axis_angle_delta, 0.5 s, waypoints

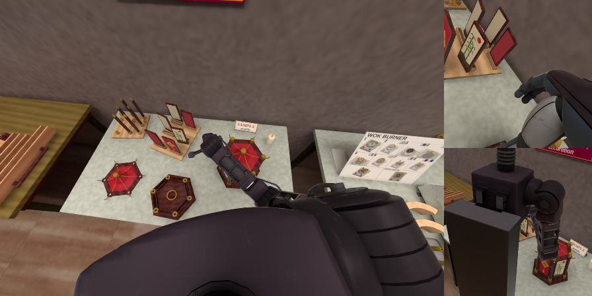R 447 -19 276, 0 0 -100, 100 -1 0, 68, tips 13 0 105, 20 79 105, 5 80 105, -8 34 56, -18 32 50. Base. Camera 113 -15 887, 46 -10 -88, -21 -98 0

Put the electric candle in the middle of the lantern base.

position: 8.1 -17.9 2.8; rotation: -0.07 -0.93 -0.35 0.2; gripper: 6.8; thumb: 0.0 0.0 0.0; index: 0.0 0.0 0.0; middle: 0.0 0.0 0.0; ring: 0.0 0.0 0.0; little: 0.0 0.1 0.0
base: 0.0 0.0 0.0
